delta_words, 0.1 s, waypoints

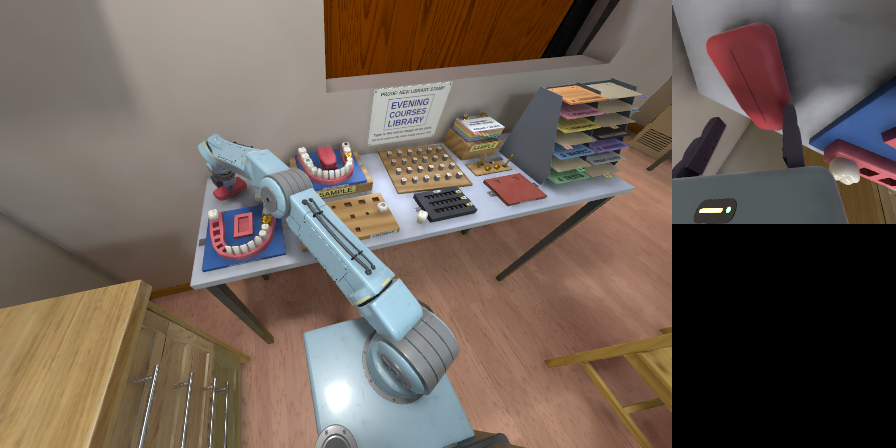R -399 570 630, -23 95 20, 72 30 -62, 72. Base. Head -14 51. Camera 1534, 0 78 63, 100 0 0

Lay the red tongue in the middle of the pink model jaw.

R right 1 down 14 tipaway 0
